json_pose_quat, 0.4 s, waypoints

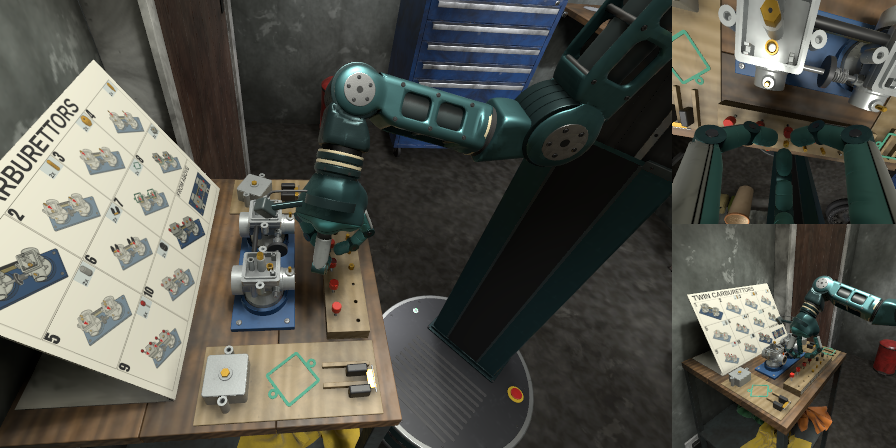R 392 -206 77, 0 0 -100, -84 -54 0, 17, tips 0 -17 137, 15 9 137, -15 8 136. Base. Camera 657 40 520, -52 -46 -72, -72 69 8
{"arm": {"position": [0.392, -0.206, 0.077], "rotation": [0.002, 0.879, -0.478, 0.001], "gripper": 0.017, "thumb": [0.000, -0.017, 0.137], "index": [0.015, 0.009, 0.137], "middle": [-0.015, 0.008, 0.136]}, "base": [0.000, 0.000, 0.000]}

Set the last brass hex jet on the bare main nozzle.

{"arm": {"position": [0.351, -0.188, 0.047], "rotation": [-0.002, 0.954, -0.300, -0.001], "index": [0.016, 0.009, 0.137], "middle": [-0.014, 0.009, 0.136]}}
